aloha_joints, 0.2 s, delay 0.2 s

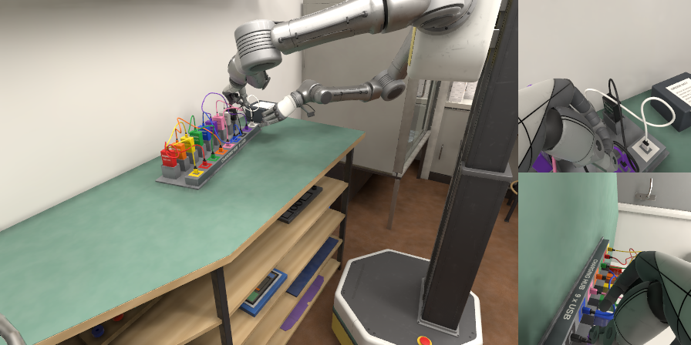R joints 19 25 -46 103 28 -27 -65, 635 -16 909, 85 18 -49, -17 98 7, 10, tips 15 32 134, 16 70 135, 7 47 80, -11 44 71. L joints 71 35 -91 85 45 -28 85, 728 -29 971, -11 -42 -90, -97 26 0, 0, tips 19 -46 123, 20 -57 125, 7 -48 67, -11 -47 60. Torso joints 847. Base. Camera 59 1103 1373, 42 -77 -48, -89 -45 -4
[1.235, 0.607, -1.583, 1.482, 0.793, -0.496, 1.478, 0.00, 0.019, -0.046, 0.123, 0.020, -0.057, 0.125, 0.007, -0.048, 0.067, -0.011, -0.047, 0.060, 0.325, 0.444, -0.807, 1.805, 0.492, -0.463, -1.131, 0.10, 0.015, 0.032, 0.134, 0.016, 0.070, 0.135, 0.007, 0.047, 0.080, -0.011, 0.044, 0.071, 0.847, 0.000, 0.000, 0.000]

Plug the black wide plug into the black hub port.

[1.256, 0.620, -1.595, 1.503, 0.794, -0.510, 1.487, 0.01, 0.018, -0.038, 0.122, 0.018, -0.062, 0.124, 0.006, -0.047, 0.079, -0.011, -0.044, 0.071, 0.256, 0.629, -0.762, 2.040, 0.525, -0.510, -1.068, 0.10, 0.015, 0.031, 0.134, 0.016, 0.070, 0.135, 0.007, 0.047, 0.079, -0.011, 0.044, 0.071, 0.848, 0.000, 0.000, 0.000]
